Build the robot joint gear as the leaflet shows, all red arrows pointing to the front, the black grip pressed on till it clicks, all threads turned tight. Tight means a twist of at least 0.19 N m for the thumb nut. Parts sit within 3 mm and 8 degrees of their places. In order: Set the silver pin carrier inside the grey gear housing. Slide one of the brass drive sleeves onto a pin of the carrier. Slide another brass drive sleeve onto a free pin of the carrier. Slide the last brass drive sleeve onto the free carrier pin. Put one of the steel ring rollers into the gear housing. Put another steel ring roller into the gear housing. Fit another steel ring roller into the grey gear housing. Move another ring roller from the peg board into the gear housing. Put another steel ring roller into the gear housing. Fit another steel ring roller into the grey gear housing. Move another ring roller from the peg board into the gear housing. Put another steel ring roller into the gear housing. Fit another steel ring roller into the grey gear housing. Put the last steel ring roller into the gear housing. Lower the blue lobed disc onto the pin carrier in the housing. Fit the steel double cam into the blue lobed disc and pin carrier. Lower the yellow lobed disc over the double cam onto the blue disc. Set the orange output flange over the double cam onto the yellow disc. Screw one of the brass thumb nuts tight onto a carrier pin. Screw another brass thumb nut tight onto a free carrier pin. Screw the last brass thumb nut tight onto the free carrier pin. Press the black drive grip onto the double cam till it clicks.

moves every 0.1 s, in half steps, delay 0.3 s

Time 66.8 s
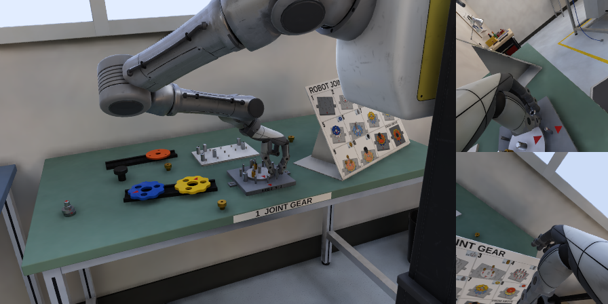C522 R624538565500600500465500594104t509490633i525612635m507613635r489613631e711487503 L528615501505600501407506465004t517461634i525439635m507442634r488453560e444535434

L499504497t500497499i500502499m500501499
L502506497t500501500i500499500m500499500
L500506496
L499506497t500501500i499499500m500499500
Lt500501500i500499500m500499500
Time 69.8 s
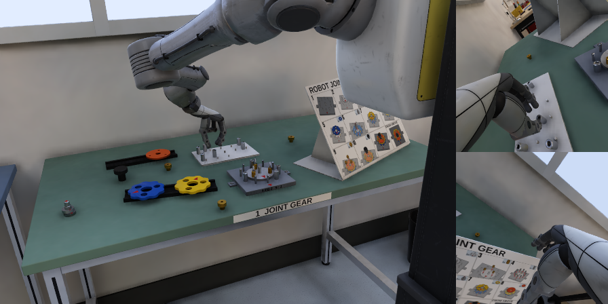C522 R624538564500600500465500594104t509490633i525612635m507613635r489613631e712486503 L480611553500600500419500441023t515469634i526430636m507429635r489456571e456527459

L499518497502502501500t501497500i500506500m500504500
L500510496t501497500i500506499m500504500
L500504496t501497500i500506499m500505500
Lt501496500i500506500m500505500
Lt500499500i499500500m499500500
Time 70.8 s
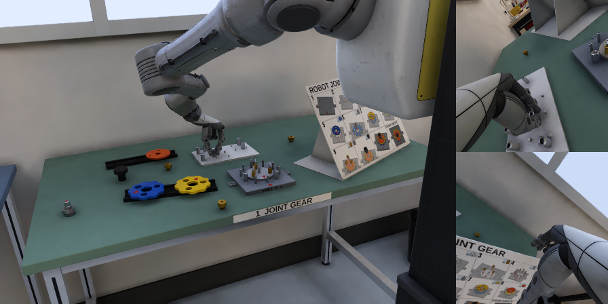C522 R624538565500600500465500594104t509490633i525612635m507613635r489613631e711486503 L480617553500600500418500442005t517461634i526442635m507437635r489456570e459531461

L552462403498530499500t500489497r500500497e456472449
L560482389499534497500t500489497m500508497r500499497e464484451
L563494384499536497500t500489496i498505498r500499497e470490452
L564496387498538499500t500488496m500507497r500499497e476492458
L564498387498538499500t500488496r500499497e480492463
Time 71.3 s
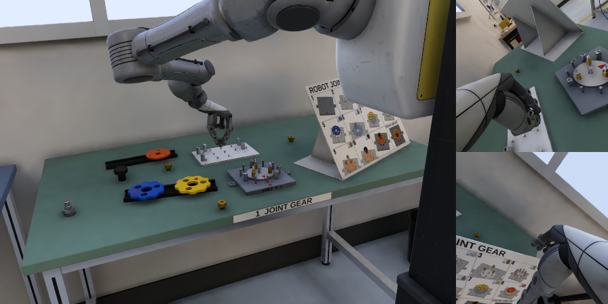C522 R624538564500600500465500594104t509490633i525612635m507613635r489613631e712486503 L488604537499600501410499456003t517460634i526444634m506438635r489456565e447522451

L564498387498538499500t500489496
L562500386499536495500t500489496r500499499
L558508392499534490500t500489496r500499499
L540524424499526490500t500489497
L521538459498514492500t500489497i499504499
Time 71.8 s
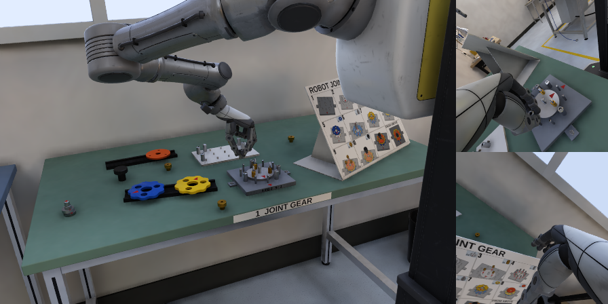C522 R624538565500600500465500594104t509490633i525612635m507613635r489613631e711486503 L505603508499600501401500488003t517460634i525444634m507438635r489455561e440519438

L509530484498506496500t499488497
Lt499489496
Lt499489496i499505498
Lt499489496
L500500496t499489496
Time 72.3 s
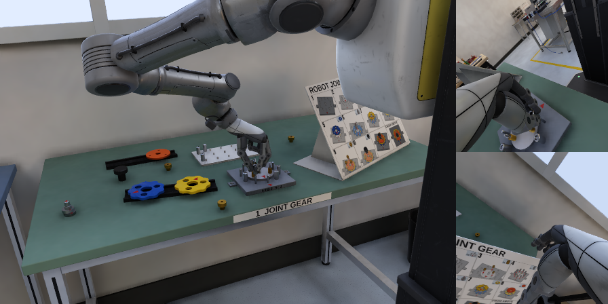C522 R623538565500600500465500594104t509490633i525612635m507613635r489613631e711487503 L512609495505600500400505504003t517460634i526443635m507438635r489454560e440524433

L500502496t499489496
L499506495t499489496
L499512497t499489496
L499518497t499489496
L499522497t499489496
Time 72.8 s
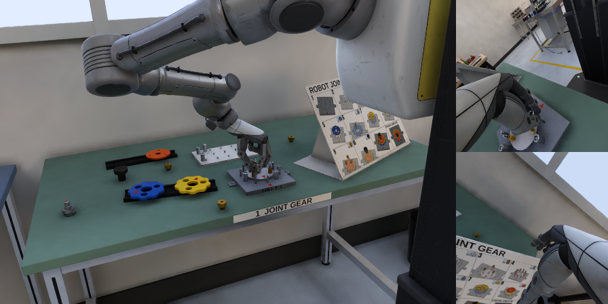C522 R624538565500600500465500594104t509490633i525612635m507613635r489613631e711486503 L512609494505600500400505504003t517460634i526444635m507438635r489454560e440524433

L499520497t499489496
L501512498t498489496
L499504497t498489496
Lt498489496m500508496
Lt498489496
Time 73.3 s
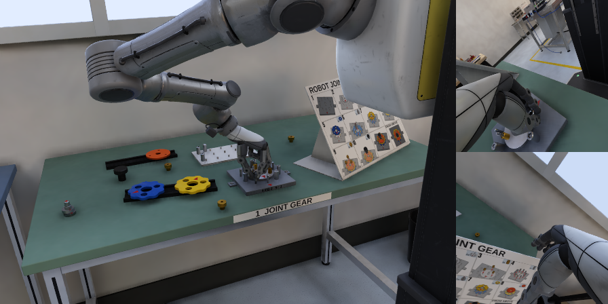C522 R624538565500600500465500594104t509490633i525612635m507613635r489613631e711486503 L512615494505600500400505504003t517460633i526444635m507438635r489454560e441527433

Lt499492498i499503499m500506498
L499502497t500497499i500501499m500502499e501498505
L499506497t500500499i500499500m499500500e501500505
L499508497t500501500m500499500e502504504
L501506498i500499500m500499500e503506502
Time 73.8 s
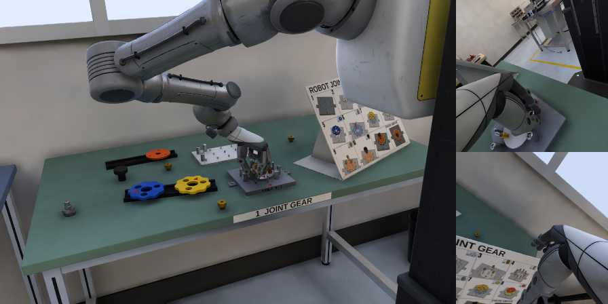C522 R624538565500600500465500594104t509490633i525612635m507613635r489613631e711486503 L512615494505600500400505504003t517461634i526444635m507438635r489454560e441527433

Lt500501500i500499500e502502501
L499498497t500502500i500497500m500497500
L499494497t499507500i500490500m500492500r500501503
L501488498i500486500m500491500r500501506
L501468498i500491500m500491500r500501507
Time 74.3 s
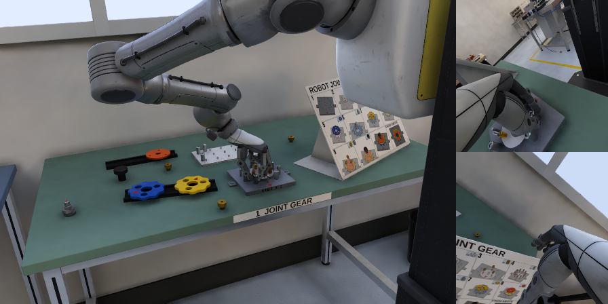C522 R623538565500600500465500594104t509490633i525612635m507613635r489613631e711486503 L512617494505600500400505503007t516463634i526442635m507437635r489454560e441528434

L496446502502496501500t500501500r500501506
L475438527500486504500m500501500r500501505
L452446555498474508500r500501503
L433470579499464506500i499501501m500503501r500501502e499476518
L424494590500458504500m500502500e505488524
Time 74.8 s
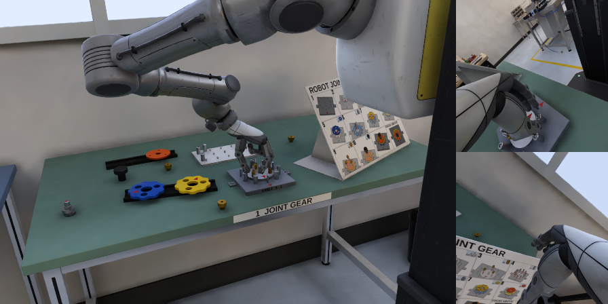C522 R624538565500600500465500594104t509490633i525612635m507613635r489613631e711486503 L511608495505600501400505501025t515469634i526429635m507426635r489455568e440524433

L420504594501458503500
L420506594502458501500
L418506593502456501500
L419508592502456501500
L421508593502458501500e526512547
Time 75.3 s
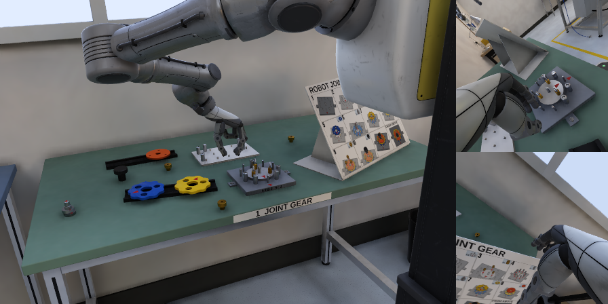C522 R623538565500600500465500594104t509490633i525612635m507613635r489613631e711487503 L493604518500600499405500468023t515469634i525430636m507430635r489457571e439519437

L426512587502460501500e530512552
L444522565502470504500
L466532535502482504500
L485524514
hold
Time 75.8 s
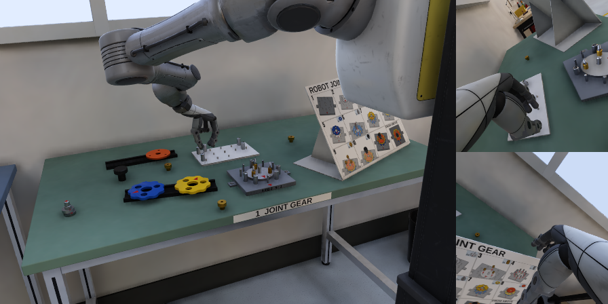C522 R623538565500600500465500594104t509490633i525612635m507613635r489613631e711486503 L473607542501600499424500436022t515469634i525430636m507430635r489457571e445522446

hold
hold
L501510498i500503499m500501500
L501522498t500497500i500506499m500505500
L501530498
